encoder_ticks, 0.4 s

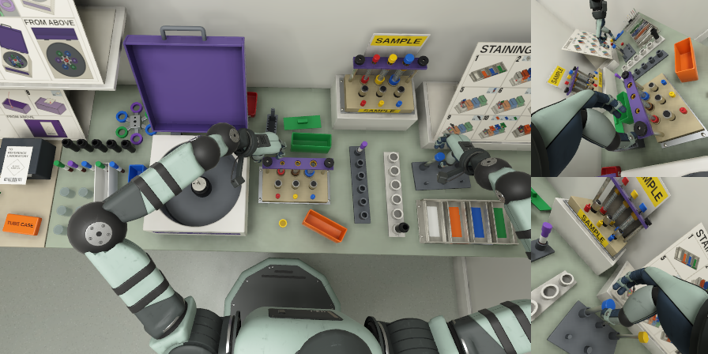R joints 141 65 40 101 51 1 -58, 534 -381 151, 2 1 -100, 100 2 2, 35, tips 13 15 105, 20 63 106, 6 63 105, -8 34 56. L joints 131 36 54 103 31 -28 -78, 497 85 187, -1 0 -100, -36 93 0, 36, tips 12 -15 104, 20 -63 106, 5 -64 106, -8 -34 55. Torso joints 667. Base. Camera 228 81 1036, 25 1 -97, 4 -100 0
3652,2792,2507,3202,2626,2057,1393,35,13,15,105,20,63,106,6,63,105,-8,34,56,3535,2461,2665,3216,2405,1729,1164,36,12,-15,104,20,-63,106,5,-64,106,-8,-34,55,667,0,0,2048

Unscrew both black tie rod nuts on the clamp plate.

3643,2699,2569,3303,2661,2080,1553,35,13,14,105,20,63,105,6,63,105,-8,34,56,3535,2460,2665,3215,2406,1728,1165,36,12,-14,104,20,-63,106,5,-64,106,-9,-34,55,666,0,0,2048
